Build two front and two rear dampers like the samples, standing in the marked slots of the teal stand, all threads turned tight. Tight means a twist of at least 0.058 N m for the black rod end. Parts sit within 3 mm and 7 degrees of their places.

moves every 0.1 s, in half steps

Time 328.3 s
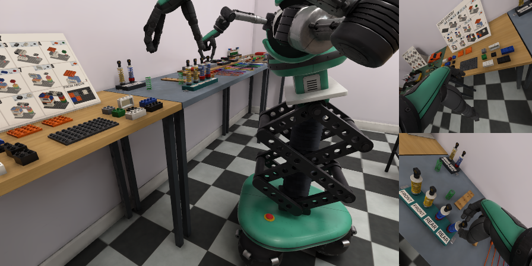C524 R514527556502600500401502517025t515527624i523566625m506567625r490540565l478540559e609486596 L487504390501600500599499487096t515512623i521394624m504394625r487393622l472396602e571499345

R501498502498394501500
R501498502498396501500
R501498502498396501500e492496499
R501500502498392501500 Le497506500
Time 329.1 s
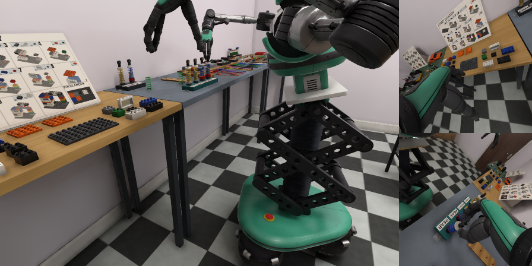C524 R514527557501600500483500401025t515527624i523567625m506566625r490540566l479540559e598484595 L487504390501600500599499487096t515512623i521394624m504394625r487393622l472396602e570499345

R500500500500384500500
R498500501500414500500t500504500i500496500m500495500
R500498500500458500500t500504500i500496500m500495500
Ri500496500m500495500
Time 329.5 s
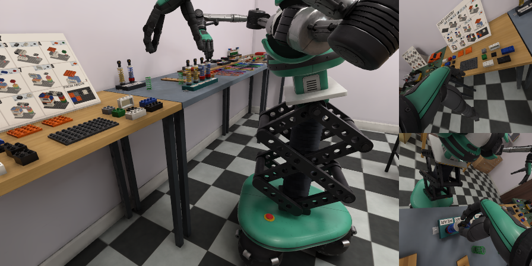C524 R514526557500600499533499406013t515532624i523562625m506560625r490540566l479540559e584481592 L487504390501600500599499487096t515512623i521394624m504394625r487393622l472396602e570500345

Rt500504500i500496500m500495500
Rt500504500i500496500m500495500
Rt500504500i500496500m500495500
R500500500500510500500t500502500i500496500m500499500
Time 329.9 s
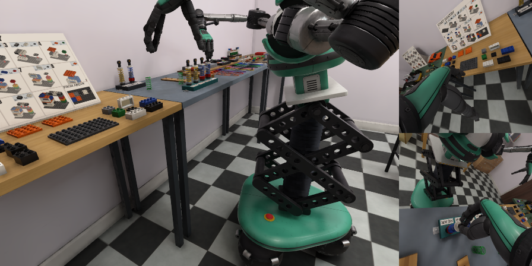C524 R514526557501600500532500405006t515535625i524557625m507555626r490540566l479540559e583481592 L487504390501600500599499487096t515512623i521394624m504394625r487393622l472396602e570500345

R500500500502550499500t500499500i500496500e543502510
R501502502502592499500i500495500
R503500500500612500500t500506498i500500499m499496498
R502502499498616501500t501513497i499499499m499493497r500500498l500500498
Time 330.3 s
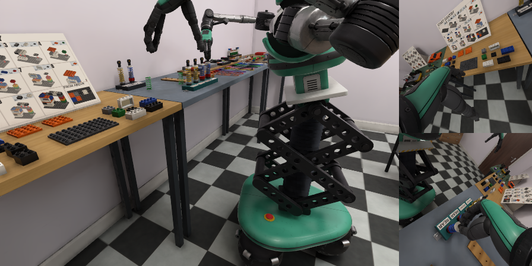C524 R514527557502600501469501405005t515535624i524554625m506555626r490540566l479540559e596484595 L487504390501600500599499487096t515512623i521394624m504394625r487393622l472396602e570499345

R499500498501616502500t502518494i499497498m499491496r500500497
R500500497501614502500t502516495i499494498l500500497
R500500497500610503500t501514495r500500497
R499498498498606501500m500491496r500500497l501501498
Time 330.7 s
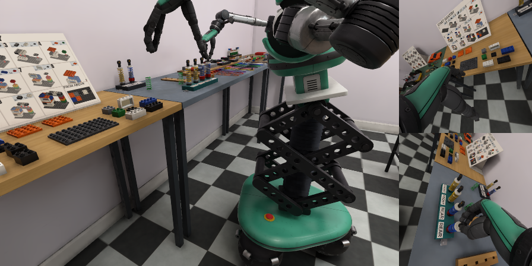C524 R514527556501600500410501456003t515537624i524555625m506555625r490540562l479540556e612490596 L487504390501600500599499487096t515512623i521394624m504394625r487393622l472396602e570499345

R499498498500604500500l501501498e510496497
R499500498500606500500r500500497l500501498
R499500498501608502500e462464496
R499500498502612499500r500501497l500500498
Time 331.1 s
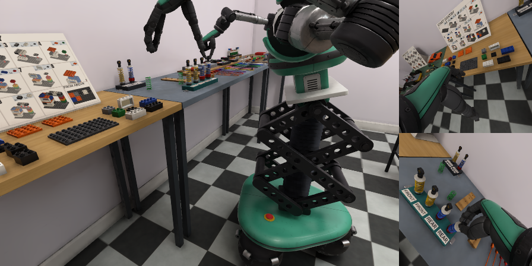C524 R514527556501600499405501531003t515537624i524555625m507555626r490540559l479541554e611487596 L487504390501600500599499487096t515512623i521394624m504394625r487393622l472396602e570499345

R498500501502614499500e411430485
R498500501502616499500t501513496m499492497
R498500501502616499500t500506498i499497499m499496498r499500500
R498500501502616499500t500499500i500501500m500501500r500499501l500500501e392442457
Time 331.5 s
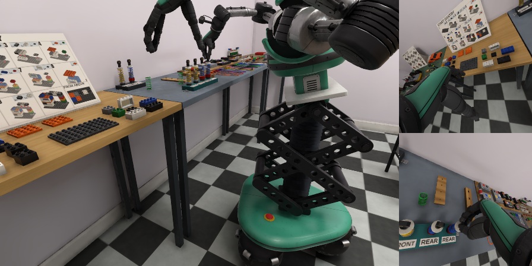C524 R513527557500600499458501591004t515536624i524555625m506555626r490541558l479541553e591474592 L487504390501600500599499487096t515512623i521394624m504394625r487393622l472396602e570500345

R500498500502584499500t500499500
Rt500499500i500502500m500502500
R503500500500476497500t500499500i500503500m500502500
R503500500500424497500t500497500i500504500m500504500
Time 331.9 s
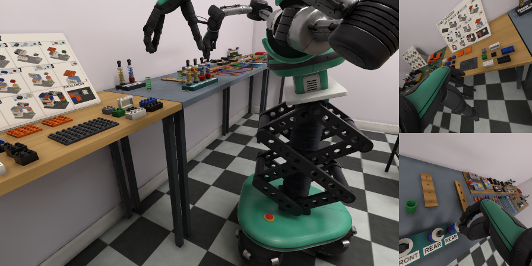C524 R513527557501600500469500595009t515534625i524558625m507558626r490540558l478541553e584470588 L487504390501600500599499487096t515512623i521394624m504394625r487393622l472396602e570500345

R503500500499394498500t500491499i500509500m500510499r500500502l501499502
R503500500500386500500t500493500i500508500r500501505l500499504e605558533
R503500500500384500500l500499504
R502498499500384500500l500499504
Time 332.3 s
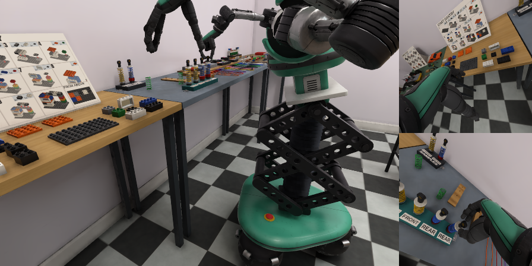C524 R514527556502600500409502542025t515527624i524566625m507567625r491541563l478539557e604481595 L487504390501600500599499487096t515512623i521394624m504394625r487393622l472396602e570500345

R502500499498386501500r500500502l500500502
R501500502498392501500r499500502
R501500502498394501500
R501498502498394501500r500500502l501500501
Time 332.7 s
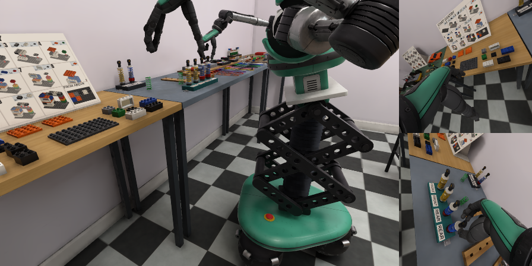C524 R514527556501600501406502466026t515526625i524566625m507567625r490541565l478539559e613490596 L487504390501600500599499487096t515512623i521394624m504394625r487393622l472396602e570500345

R501498502497394500500e474486499
R500498500497390500500
R500498500497386500500
R500502500497384500500e416470491
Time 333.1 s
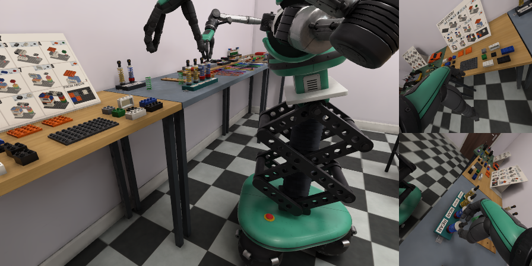C524 R514527557501600500459501409026t515526625i524567625m507567625r490540566l479539560e604486596 L487504390501600500599499487096t515512623i521394624m504394625r487393622l472396602e570499345

R498500501498386501500t500505500i500496500m500496500
R500498503500386500500t500506500
R500498500500402500500i500496500m500496500e415482477
R500500500500444500500t500505500i500495500m500496500
